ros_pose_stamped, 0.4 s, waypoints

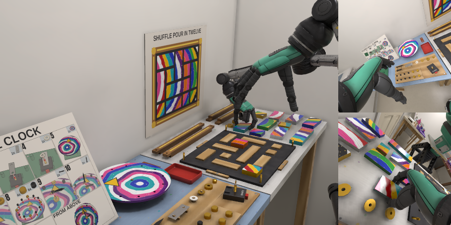R 473 -427 16, 1 0 -100, -96 28 -1, 46, tips 15 16 124, 24 77 125, 7 77 125, -10 40 64, -21 39 58. L 377 309 337, 0 0 -100, -100 0 0, 96, tips 15 12 123, 21 -106 124, 4 -106 125, -13 -107 122, -28 -104 102. Base. Camera 364 1119 574, 26 -91 -32, -96 -28 1
right_pose: {position: {x: 0.4725, y: -0.4275, z: 0.0160}, orientation: {x: -0.600, y: 0.800, z: -0.003, w: 0.001}}
right_gripper: {position: 0.0460}
right_thumb: {thumb_x: 0.0151, thumb_y: 0.0160, thumb_z: 0.1244}
right_index: {index_x: 0.0237, index_y: 0.0770, index_z: 0.1254}
right_middle: {middle_x: 0.0067, middle_y: 0.0770, middle_z: 0.1255}
right_ring: {ring_x: -0.0099, ring_y: 0.0403, ring_z: 0.0643}
right_little: {little_x: -0.0213, little_y: 0.0391, little_z: 0.0585}
left_pose: {position: {x: 0.3770, y: 0.3087, z: 0.3365}, orientation: {x: -0.707, y: 0.707, z: 0.001, w: 0.000}}
left_gripper: {position: 0.0960}
left_thumb: {thumb_x: 0.0150, thumb_y: 0.0120, thumb_z: 0.1231}
left_index: {index_x: 0.0211, index_y: -0.1057, index_z: 0.1242}
left_middle: {middle_x: 0.0040, middle_y: -0.1062, middle_z: 0.1253}
left_ring: {ring_x: -0.0125, ring_y: -0.1069, ring_z: 0.1215}
left_little: {little_x: -0.0282, little_y: -0.1044, little_z: 0.1022}
base: {forward: 0.0000, left: 0.0000, turn_left: 0.000}

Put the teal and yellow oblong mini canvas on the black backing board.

right_pose: {position: {x: 0.4792, y: -0.4054, z: 0.0607}, orientation: {x: -0.515, y: 0.857, z: -0.004, w: 0.001}}
right_gripper: {position: 0.0310}
right_thumb: {thumb_x: 0.0157, thumb_y: 0.0305, thumb_z: 0.1225}
right_index: {index_x: 0.0227, index_y: 0.0690, index_z: 0.1244}
right_middle: {middle_x: 0.0057, middle_y: 0.0690, middle_z: 0.1235}
right_ring: {ring_x: -0.0099, ring_y: 0.0403, ring_z: 0.0613}
right_little: {little_x: -0.0202, little_y: 0.0401, little_z: 0.0548}
left_pose: {position: {x: 0.3770, y: 0.3092, z: 0.3361}, orientation: {x: -0.707, y: 0.707, z: 0.000, w: 0.000}}
base: {forward: -0.0001, left: 0.0004, turn_left: 0.001}
